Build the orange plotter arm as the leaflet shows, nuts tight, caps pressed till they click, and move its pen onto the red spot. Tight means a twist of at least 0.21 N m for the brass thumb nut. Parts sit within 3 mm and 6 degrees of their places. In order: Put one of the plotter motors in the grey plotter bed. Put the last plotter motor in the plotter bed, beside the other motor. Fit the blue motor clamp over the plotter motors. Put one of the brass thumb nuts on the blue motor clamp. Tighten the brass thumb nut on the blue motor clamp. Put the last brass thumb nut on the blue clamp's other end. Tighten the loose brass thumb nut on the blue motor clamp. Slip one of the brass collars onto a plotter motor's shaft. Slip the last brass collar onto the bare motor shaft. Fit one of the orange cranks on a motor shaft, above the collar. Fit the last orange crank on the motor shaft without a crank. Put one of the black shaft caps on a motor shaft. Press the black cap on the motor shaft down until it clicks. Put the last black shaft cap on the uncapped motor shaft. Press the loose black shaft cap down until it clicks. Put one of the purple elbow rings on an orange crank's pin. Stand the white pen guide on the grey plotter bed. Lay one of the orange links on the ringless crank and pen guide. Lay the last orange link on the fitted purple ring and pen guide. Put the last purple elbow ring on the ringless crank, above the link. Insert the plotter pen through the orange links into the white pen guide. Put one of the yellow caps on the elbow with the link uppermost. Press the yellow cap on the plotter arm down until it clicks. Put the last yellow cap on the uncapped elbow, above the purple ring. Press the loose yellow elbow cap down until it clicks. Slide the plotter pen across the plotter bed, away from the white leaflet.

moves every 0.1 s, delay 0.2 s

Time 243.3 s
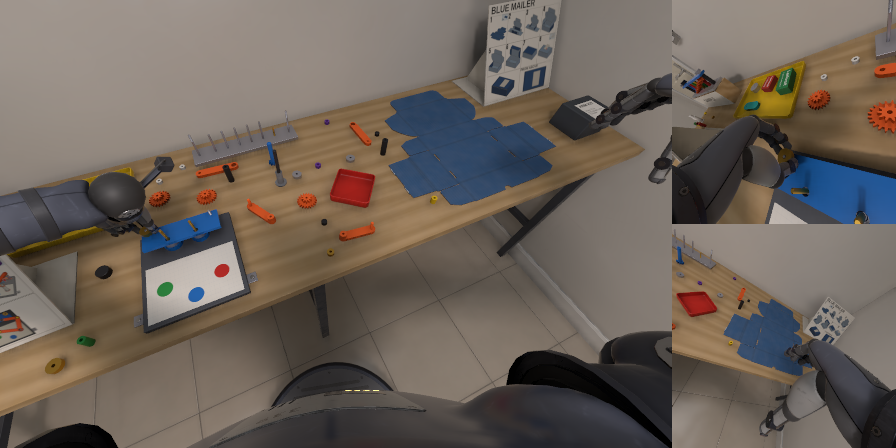C556 R607567327500600500487500599096t515488623i521606624m504606625r487607622l472604602e629517225 L390633334500600500590500457015t522464623i523434625m505433624r490457556l478459551e369555262

L499499499500530499500
L499499498501523500500t491464479m501518492e492495480
L497499496500509501500t492466480i499513495m501520491
R499499499 L495499496t491467481i499510497m501521491
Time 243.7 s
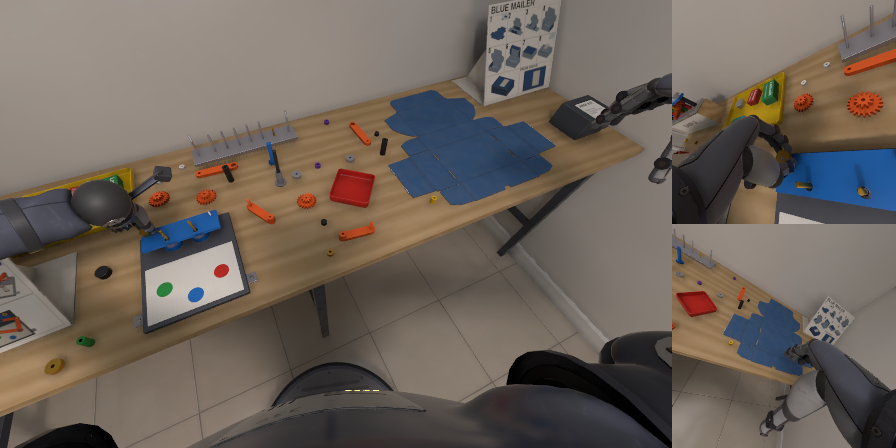C556 R607567327500600500487500599096t515488623i521606624m504606625r487607622l472604602e629517225 L390633334501600500574499433012t519462623i523439623m505431624r490457556l478459551e366554256

Lt502471483i499506498m499520492
R497498499 L491500494t502477488i499504498m498515494
Lt500493497i500502499m499505498
Lt498503501i500501499m500500499
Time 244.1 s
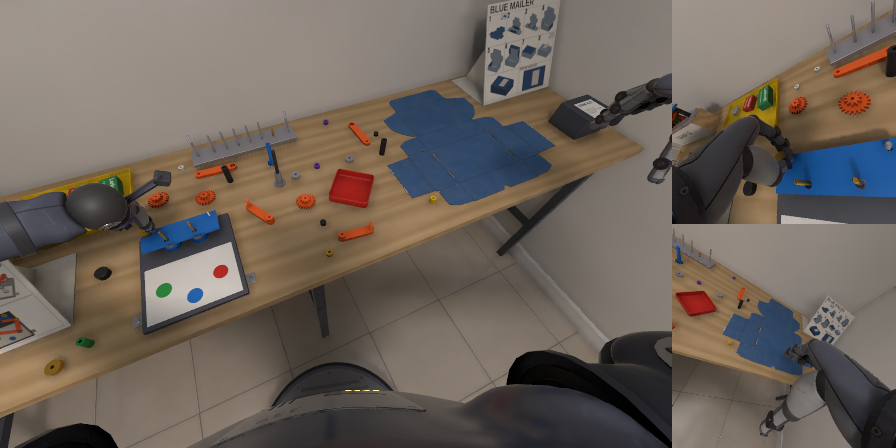C556 R607567327499600500487500599096t515488623i521606624m504606625r487607622l472604602e628517225 L391633334500600500571500429003t518456621i523447621m508431625r490457556l478459551e365553254

R499499498 Lt497504500i500500499m500498499
L494503495t497504500i499498500m500497500
Lt497504500i500497500m500496500
R499498498 L495503496t495516503i501488503m499494501r500502504l500500503
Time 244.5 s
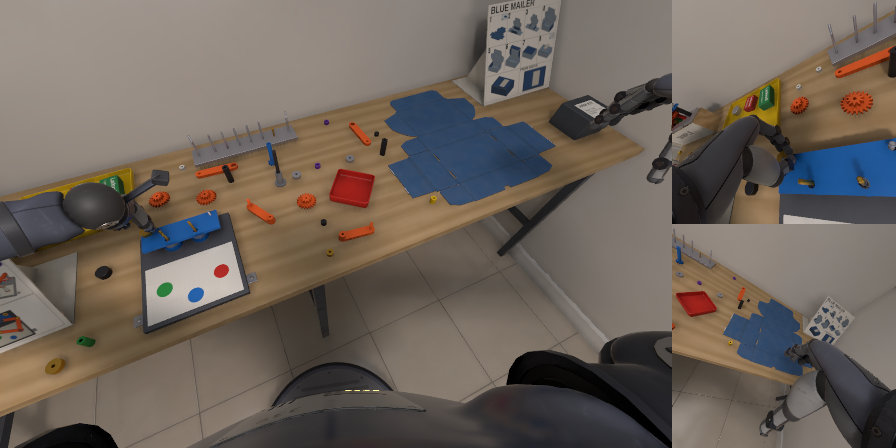C556 R607567328500600500487500599096t515488623i521606624m504606625r487607622l472604602e628517225 L390633334500600501571500429007t521459621i523445621m508429625r490457556l478459551e365553254

Lt494520503i501483503m499497500r500501504l500501503
Lt493521503i501481504m499501500r500502507l501502506
Lt497509501i499486502m499505500l500501503
Lt500500501i499499501r500500504l500500503
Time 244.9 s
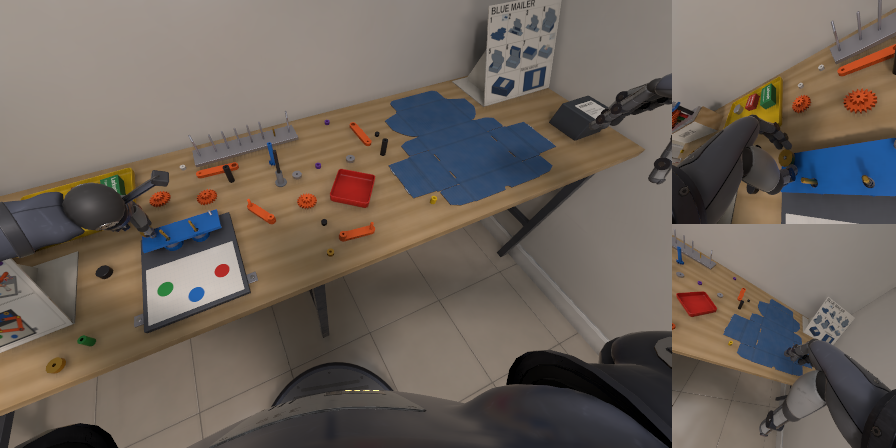C556 R607567327500600500487500599096t515488623i521606624m504606625r487607622l472604602e629517225 L390633334500600500571500430028t517472623i524434624m507423625r490459559l478459553e365553254

R501501500 Li499504500r500500502l500500502
L501500500t501497500i500506500r500500502
Lr500500502
Ll501500501
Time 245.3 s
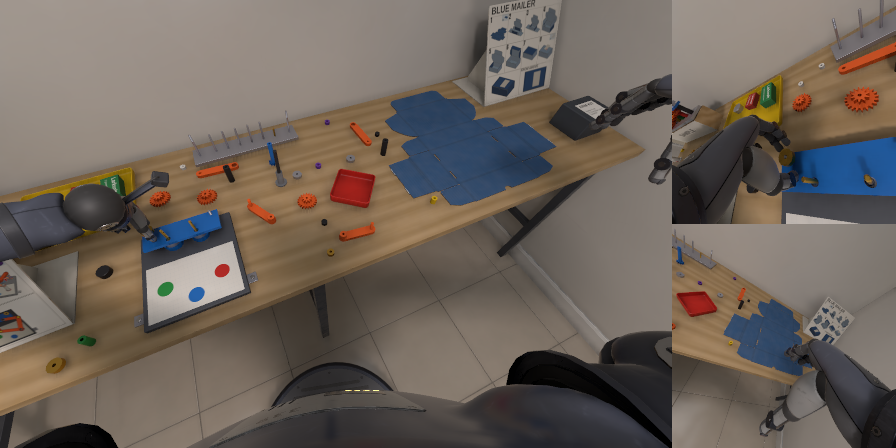C556 R607567327500600500487500599096t515488623i521606624m504606625r487607622l472604602e629517225 L389633334500600500572500430037t514479625i523426625m506428625r490459564l478460558e365553254

L499500500r500500501
hold
Ll500501501
hold
L500499500500497500500
L500498500500493500500
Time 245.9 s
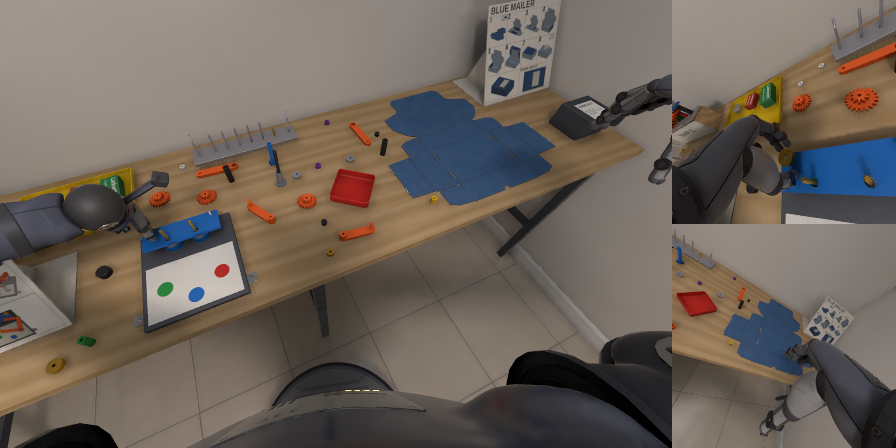C556 R607567327500600500487500599096t515488623i521606624m504606625r487607622l472604602e629517225 L389633334500600500572500430035t515478624i524428626m506428625r490460566l479461559e365553254

L500495500500486500500
L500491500500477500500
L501487500500472500500
L501485500500471500500
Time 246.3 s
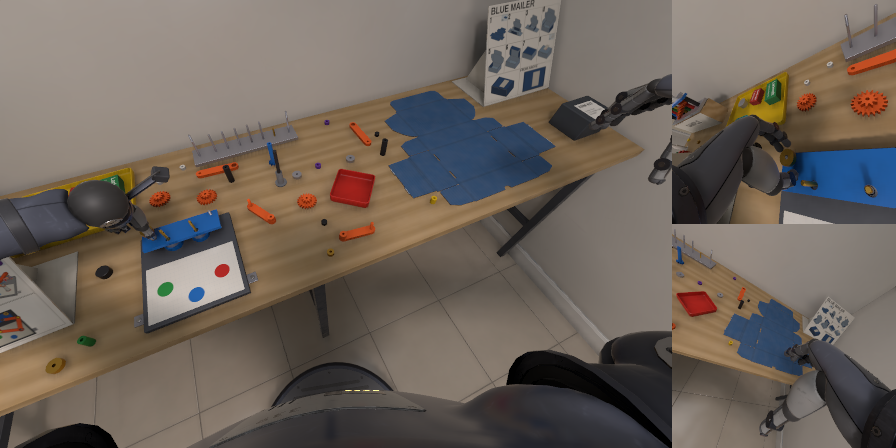C556 R607567327500600500487500599096t515488623i521606624m504606625r487607622l472604602e629517225 L389632334500600500580500439035t515478624i524428626m506428625r490460566l479461560e366554257

L500486501500475500500e509496519
L500490500500482500500e507496514
L500494500500490500500
L500498500500496500500
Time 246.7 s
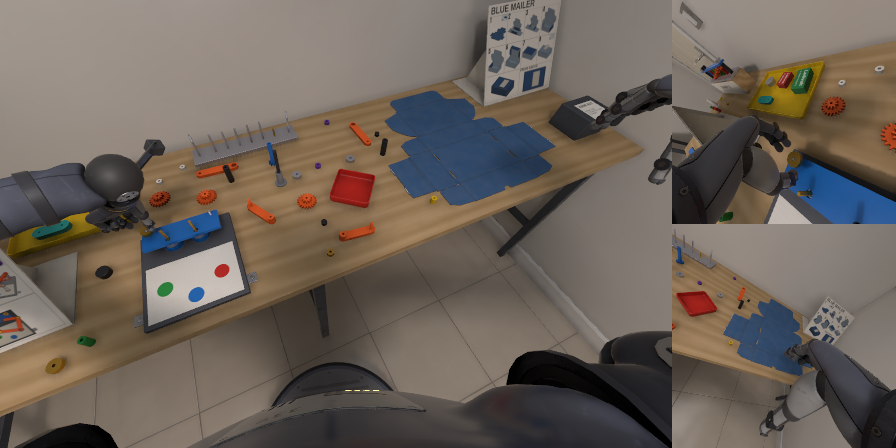C556 R607567327500600500487500599096t515488623i521606624m504606625r487607622l472604602e629517225 L389626334500600501597500477035t515478624i524428626m506428625r490460566l479461560e370553265

hold
hold
hold
hold
hold
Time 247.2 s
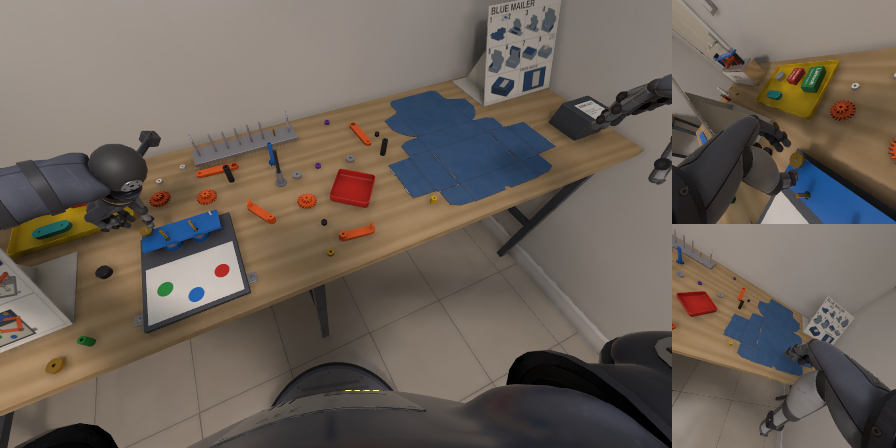C556 R607567327500600500487500599096t515488623i521606624m504606625r487607622l472604602e629517225 L389625334500600501599500486035t515478624i524428626m506428625r490460566l479461560e371552266

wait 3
L503495494499502500500t500504500i500496500m500496500
L506489486499505500500
L511482473500511500500i500497500m500497500
L516478462500515500500
L517480460500515500500
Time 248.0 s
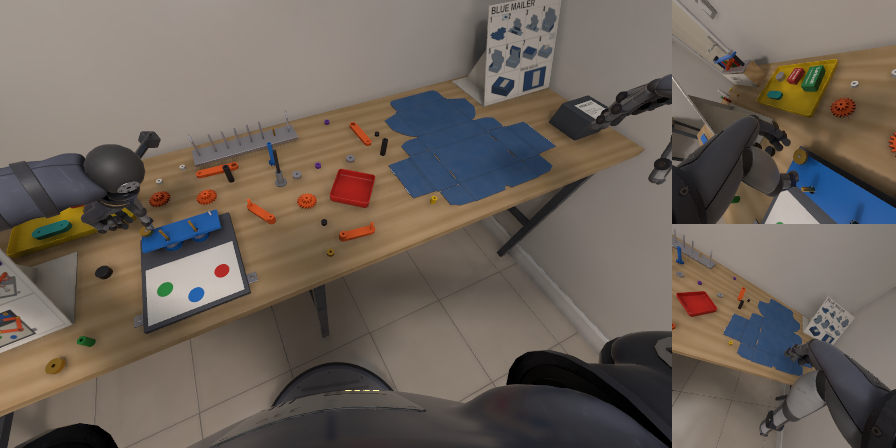C556 R607567327500600500487500599096t515488623i521606624m504606625r487607622l472604602e629517225 L391623331500600500598500482040t515481624i524425626m506425625r490460566l479461560e369551264

L515486466500513500500
R500500501 L509495479499509500500
L504500492499504500500
L501502498
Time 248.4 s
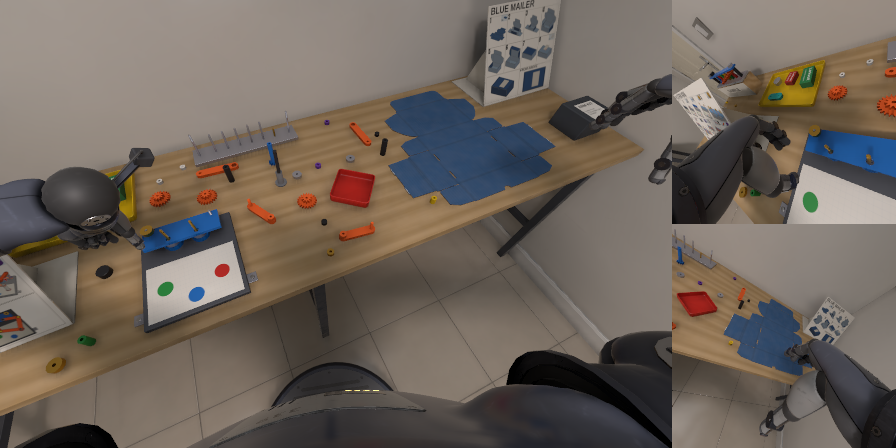C556 R607567327500600500487500599096t515488623i521606624m504606625r487607622l472604602e629517226 L397615317500600501593500463042t514482624i524425626m506425625r490460566l479461560e364549251

hold
hold
hold
B500500505
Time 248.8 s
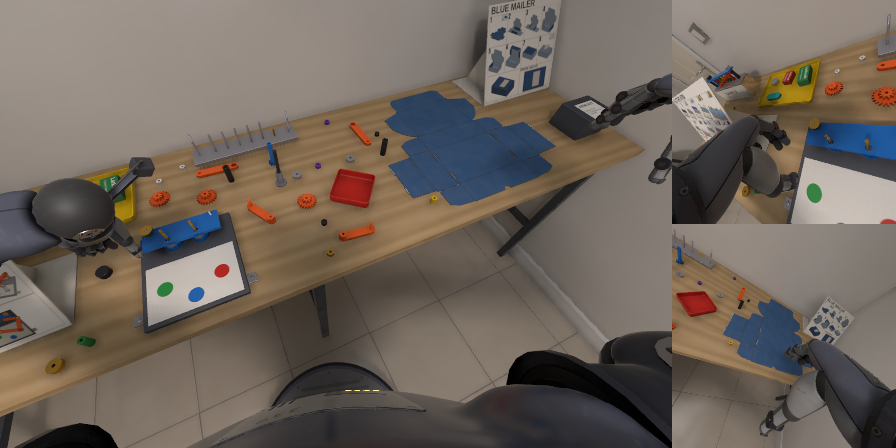C556 R607567327500600500487500599096t515488623i521606624m504606625r487607622l472604602e629517225 L399615312500600500591500458042t514482624i524425626m506425625r490460566l479461560e363549248

B500500517
L500500500 B500500533
R498499501 L499500499 B500500548
R497499501 L498500499 B500500559
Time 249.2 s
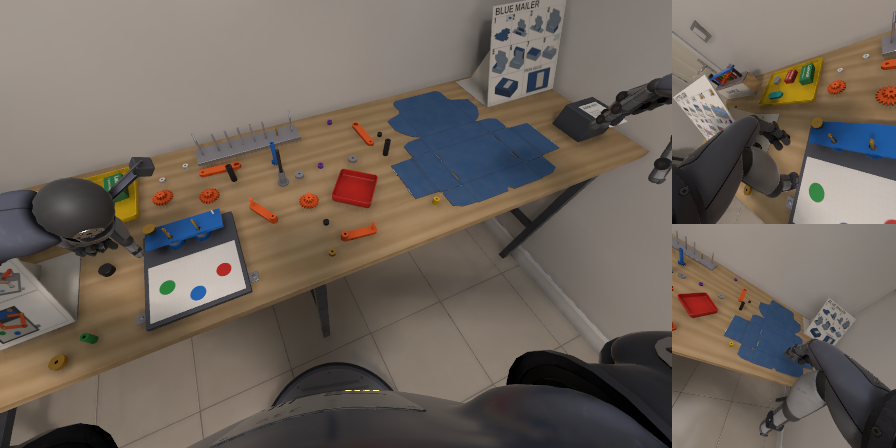C556 R607567327500600500487500599096t515488623i521606624m504606625r487607622l472604602e629517225 L398614312500600500591500458042t514482624i524425626m506425625r490460566l479461560e363549248

B500500565
B500500564
B500500559
B500500549
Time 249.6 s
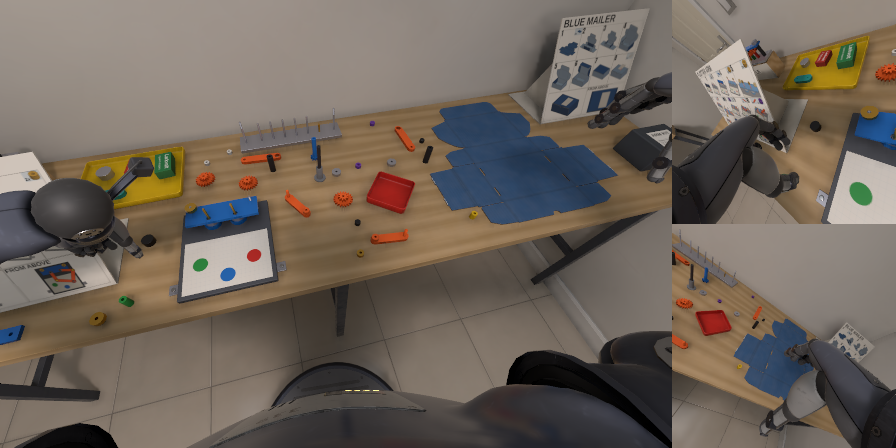C556 R607567328500600500487500599096t515488623i521606624m504606625r487607622l472604602e629517226 L398614312500600500591500458042t515482624i524425626m506425625r490460566l479461560e363549248

B500500535
R501500499 B500500517
hold
R502500499 L502499501
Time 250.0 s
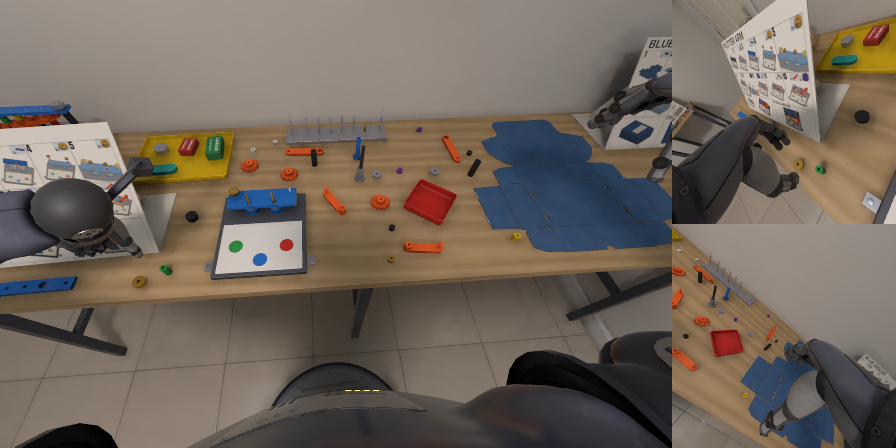C556 R607567328500600500487500599096t515488623i521606624m504606625r487607622l472604602e629517226 L398615312500600500591500458042t514482624i524425626m506425625r490460566l479461560e364549248

hold
L500500500
hold
hold
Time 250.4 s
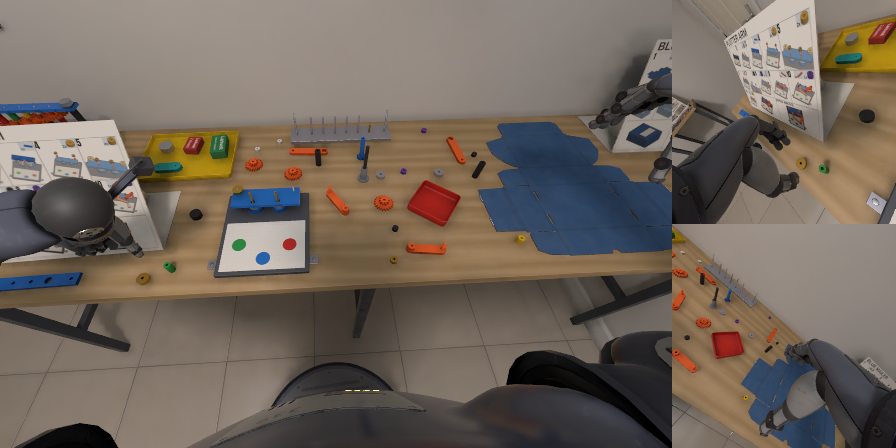C556 R607567327500600500487500599096t515488623i521606624m504606625r487607622l472604602e629517226 L399614312500600500591500458042t515482624i524425626m506425625r490460566l479461560e363549248

hold
L500500500
L498503499500498500500
L494508498500496500500
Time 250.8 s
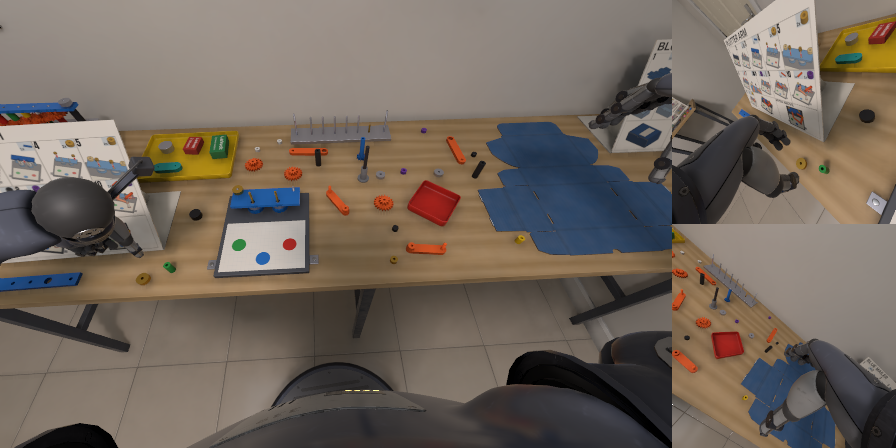C556 R607567327500600500487500599096t515488623i521606624m504606625r487607622l472604602e629517226 L399614312500600500591500458042t515482624i524425626m506425625r490460566l479461560e363549248

L488520496500492500500
L483532494500489500500
L482536494500488500500
L485534494500490500500
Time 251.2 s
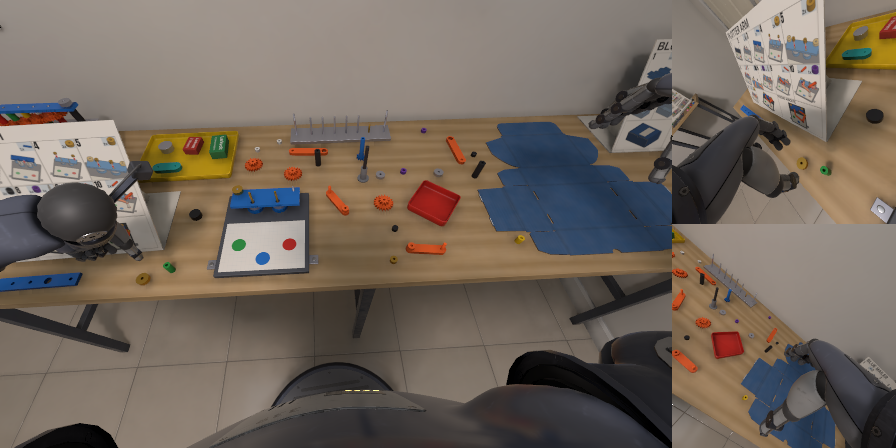C556 R607567327500600500487500599096t515488623i521606624m504606625r487607622l472604602e629517226 L397617312500600500593500462042t515482624i524425626m506425625r490460566l479461560e363551248

L491523496501494500500
L496511498
L499504500500499500500
L500501500
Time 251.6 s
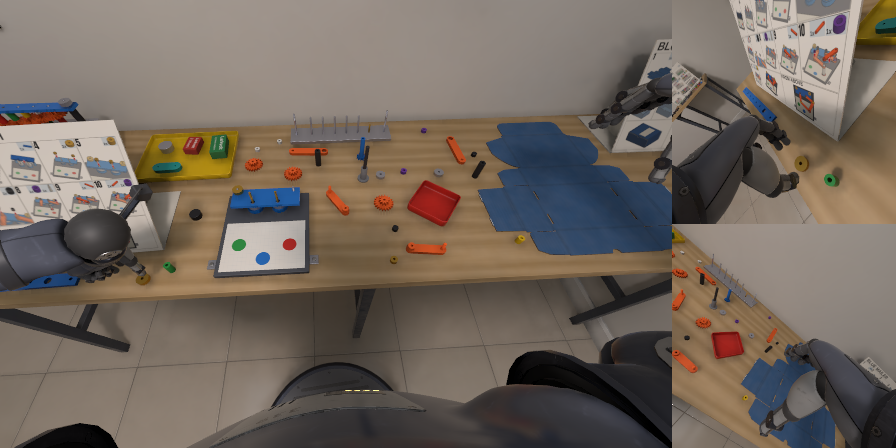C556 R607567327500600500487500599096t515488623i521606624m504606625r487607622l472604602e629517225 L390632309500600499597500478042t514482624i524425626m506425625r490460566l479461560e364555248

hold
hold
hold
L501504500
L501509500
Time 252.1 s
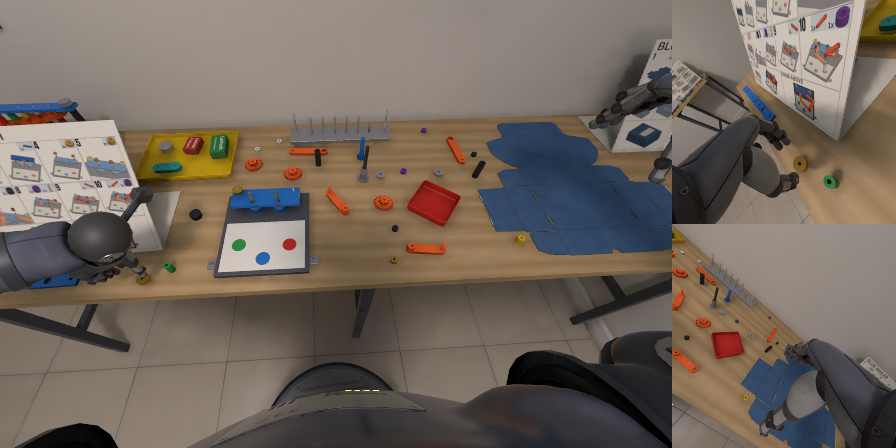C556 R607567327500600500487500599096t515488623i521606624m504606625r487607622l472604602e629517225 L389634309500600500598500479042t515482624i524425626m506425625r490460566l479461560e364555249

L501516500
L501521501
L501520501
L500516500
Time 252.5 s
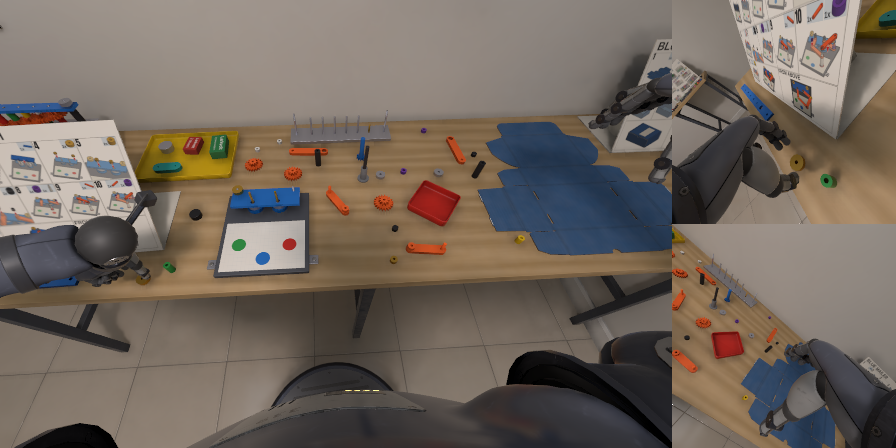C556 R607567327500600500487500599096t515488623i521606624m504606625r487607622l472604602e629517226 L389638309500600500598500479042t515482624i524425626m506425625r490460566l479461560e364557250

L500511499
L500506499
hold
Lt501500500
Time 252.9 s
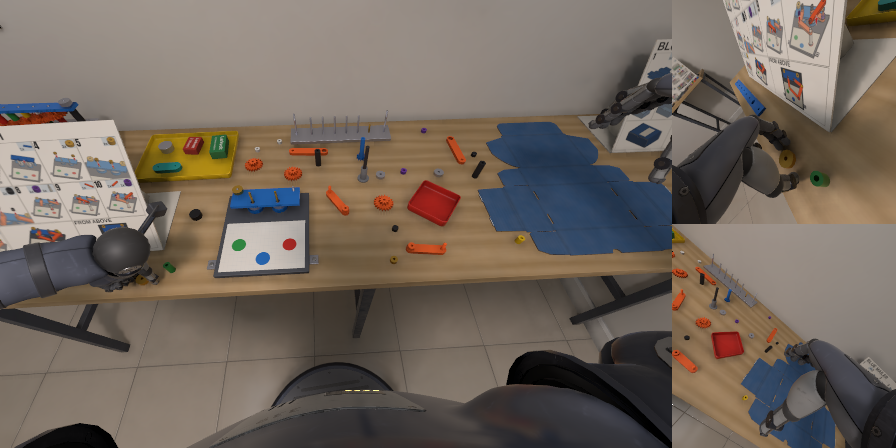C556 R607567327500600500487500599096t515488623i521606624m504606625r487607622l472604602e629517225 L390645309500600500598500479042t515482624i524425626m506425625r490460566l479461560e365560252

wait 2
L500501500t501495500i500505500m500505500
L500500500
Lt500495500i500506500m500505500
Lt500496500i500506500m500505500
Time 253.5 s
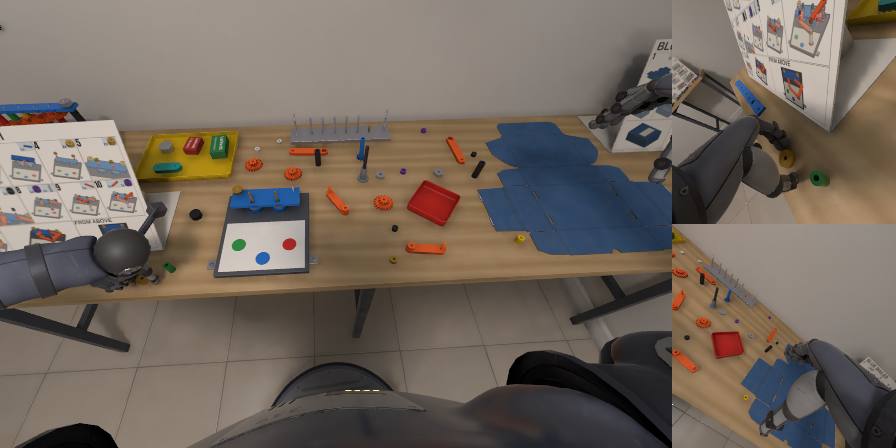C556 R607567327500600500487500599096t515488623i521606624m504606625r487607622l472604602e629517226 L390645309500600500598500479041t515481624i524425626m506426625r490460566l479461560e365560253

Lt500496500i500506500m500505500
Lt500496500i500506500m500505500
Lt500496500i500506500m500505500
Lt500496500i500506500m500505500
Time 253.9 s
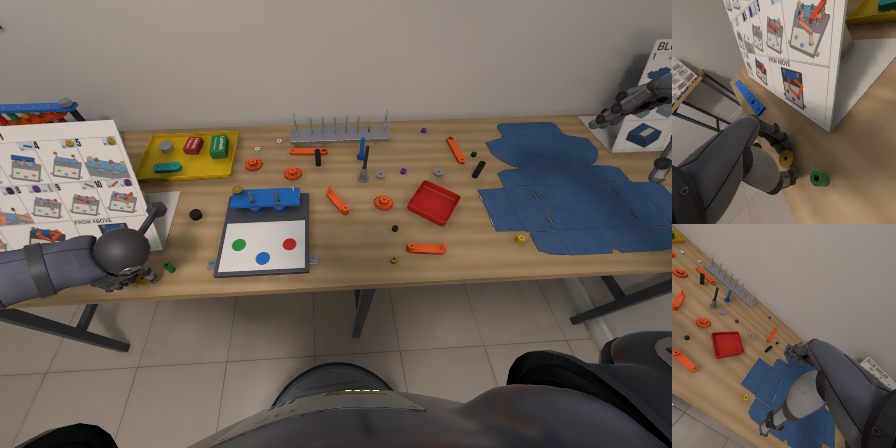C556 R607567327500600500487500599096t515488623i521606624m504606625r487607622l472604602e629517226 L390645309500600500598500479030t515476624i524431626m506432625r490460566l479461560e365560253

Lt499500500i500507500m500499500
L500500500t500498499i499503499m500501499
L500498500t500492498i499504498m500504498r500500499l500499499
L500492500t502485497i499505498m500507498r500500497l501500497
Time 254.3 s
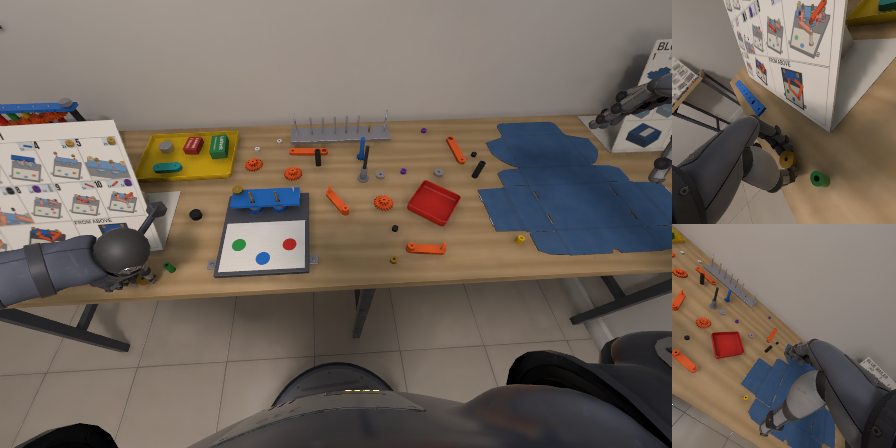C556 R607567327500600500487500599096t515488623i521606624m504606625r487607622l472604602e629517226 L390645309500600500598500479023t515474625i524437626m506436626r490460566l479461560e365560253

L501483500t502488497m500505498e498491497
L505468503500502500500r500500497l501499497
L510456507500504500500r500500497l501499497
L519456514500506500500t500489497m499506498
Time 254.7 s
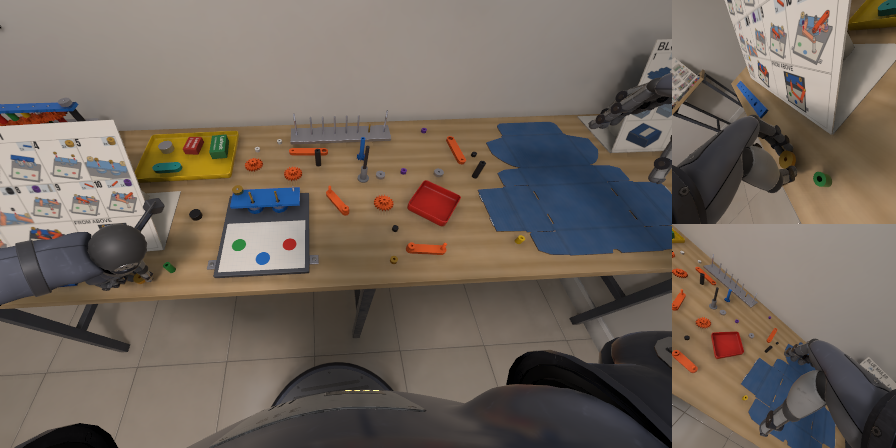C556 R607567327500600500487500599096t515488623i521606624m504606625r487607622l472604602e629517225 L390642309500600500598500479021t515473624i524438626m507436625r490460564l479461558e365558252

L529462521500509500500t500488497i499506498r500500497l500500498
L538475528500512501500t500486497i498507498m500507498l500500498
L544487532500514500500t501490498i499505498m500506498r500499497l500500498e519494543
L548495534499515500500l500499498
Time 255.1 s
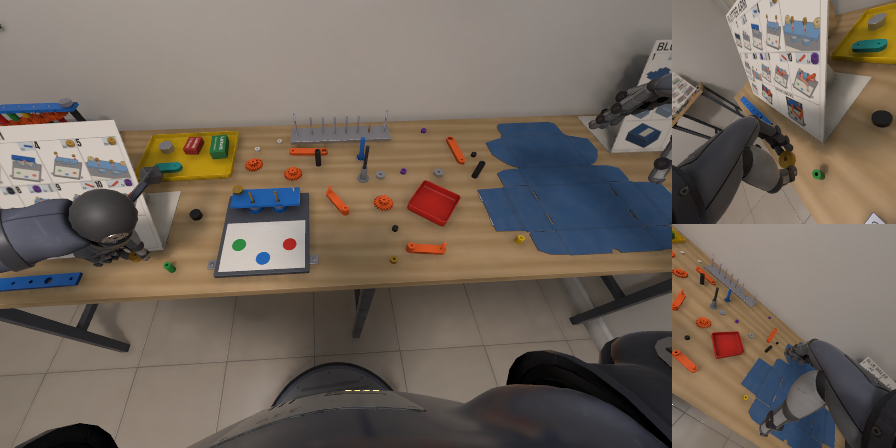C556 R607567327500600500487500599096t515488623i521606624m504606625r487607622l472604602e629517226 L398623315500600500595500470020t515472624i524438626m506436625r490460561l479460554e366553255

L549498535500515500500r500499498
L550500535500516500500r499499498l500499499
L549500535500516500500t501488497i499505499l500499499
L549500535501516499500t501487497i499506499m500507498r500499499
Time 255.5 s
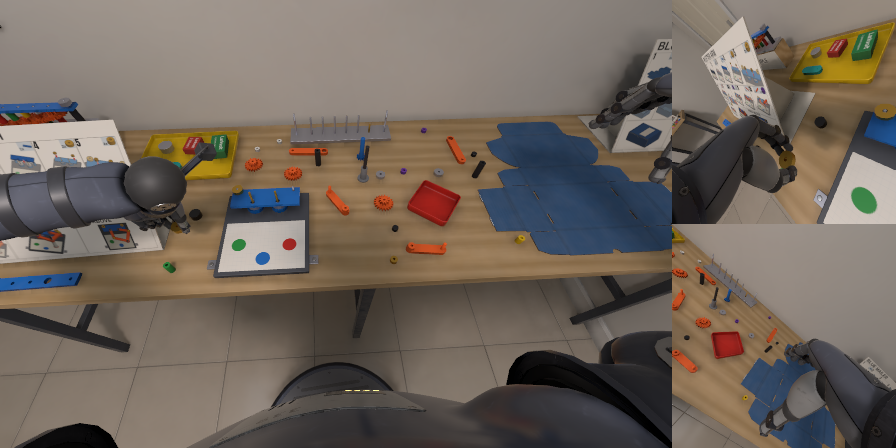C556 R607566327500600500487500599096t515488623i521606624m504606625r487607622l472604602e629517225 L419619330499600500586500449020t515473624i524438625m506436625r490459558l479459552e376551274

L550500535501516499500t501485496i499507498m500508497r500499499
L550500535501515500500
L549499535501515500500
L549499535500516499500i498506498
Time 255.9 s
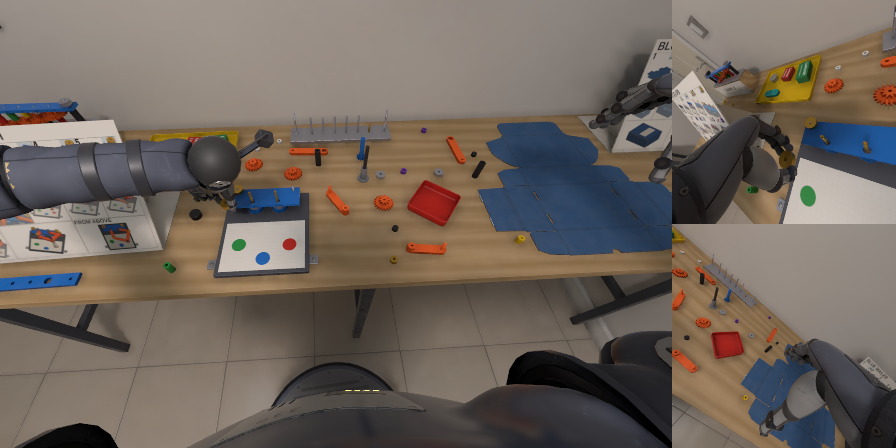C556 R607566327500600500487500599096t515488623i521606624m504606625r487607622l472604602e629517225 L441619346500600500571500430020t516472624i524438626m506436625r490458556l478458551e390552290

L548500534500516499500
L540503529501513500500
L531505523501510500500
L518505514501506499500
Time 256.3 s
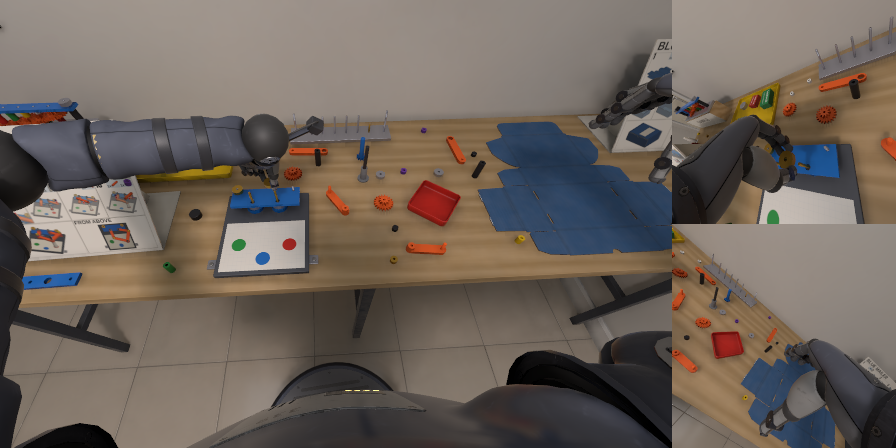C556 R607567327500600500487500599096t515488623i521606624m504606625r487607622l472604602e629517225 L463619361500600499552499415020t515472624i524438625m506436625r490458556l478458551e407552301

L506504506501503499500
L500502502t500488497i499505499m500507498
Lt500490498i499504499m500506498
hold
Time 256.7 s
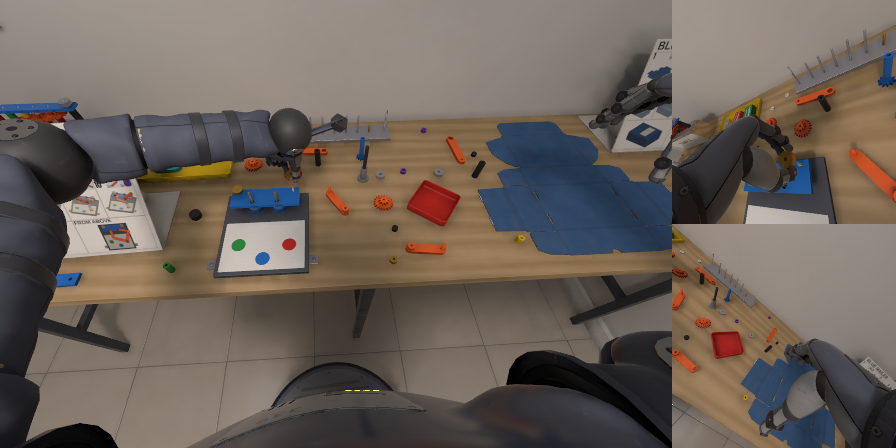C556 R607567327500600500487500599096t515488623i521606624m504606625r487607622l472604602e629517225 L473621368500600500543500410020t515472624i524438625m506436625r490458556l478458551e415554305

hold
Lr500499500
hold
hold
